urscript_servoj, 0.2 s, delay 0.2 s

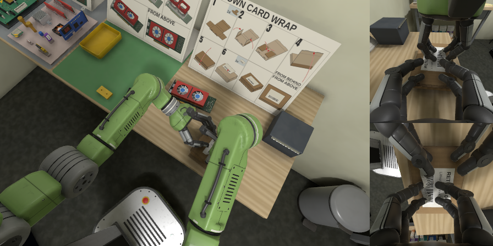R joints -27 -2 69 36 47 -130 61, 501 17 52, 1 0 -100, 98 22 0, 20, tips 19 -20 147, 18 15 146, -18 15 146, -18 -17 146. L joints 16 -24 69 45 98 -110 34, 506 86 63, 23 -85 -47, -97 -26 0, 30, tips 18 23 147, 18 -23 147, -18 -22 146, -18 24 146. Torso joints 731. Base. Camera 318 0 717, 24 25 -94, 76 -65 2
servoj([-0.4733, -0.0287, 1.2052, 0.6314, 0.8148, -2.2635, 1.0662]) # right
rq_move(215) # right
set_thumb([0.019, -0.020, 0.147]) # right
set_index([0.018, 0.015, 0.146]) # right
set_middle([-0.018, 0.015, 0.146]) # right
set_ring([-0.018, -0.017, 0.146]) # right
servoj([0.2722, -0.4181, 1.2010, 0.7781, 1.7029, -1.9144, 0.5987]) # left
rq_move(194) # left
set_thumb([0.018, 0.023, 0.147]) # left
set_index([0.018, -0.023, 0.147]) # left
set_middle([-0.018, -0.022, 0.146]) # left
set_ring([-0.018, 0.024, 0.146]) # left
set_torso([0.731])
set_base([0.000, 0.000, 0.0000])

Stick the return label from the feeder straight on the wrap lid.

servoj([-0.4774, -0.0695, 1.2462, 0.6436, 0.8300, -2.2861, 1.0847]) # right
rq_move(217) # right
set_thumb([0.019, -0.019, 0.146]) # right
set_middle([-0.018, 0.014, 0.146]) # right
set_ring([-0.018, -0.018, 0.146]) # right
servoj([0.2703, -0.4159, 1.1915, 0.7755, 1.6943, -1.9066, 0.5883]) # left
rq_move(195) # left
set_index([0.018, -0.023, 0.146]) # left
set_middle([-0.018, -0.028, 0.147]) # left
set_ring([-0.018, 0.024, 0.147]) # left
set_base([0.000, 0.000, 0.0001])
